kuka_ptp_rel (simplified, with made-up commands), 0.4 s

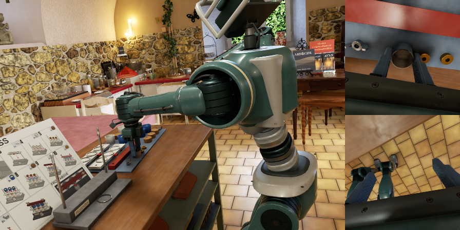R joints -29 116 18 125 102 -67 43, 349 -330 982, 0 0 -100, 0 -100 0, 110. L joints 84 4 -98 53 -90 80 -117, 569 24 894, 0 0 -100, 25 -97 0, 40. Torso joints 414. Base. Camera -274 890 1341, 56 -79 -25, -83 -55 -13

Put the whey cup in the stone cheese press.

R: PTP_REL {A1 0.05, A2 -0.04, A3 -0.03, A4 0.05, A5 -0.04, A6 -0.02, A7 0.03}
L: PTP_REL {A1 1.05, A2 0.38, A3 0.41, A4 0.88, A5 0.42, A6 0.97, A7 0.37}
L: GRIP(30.8)
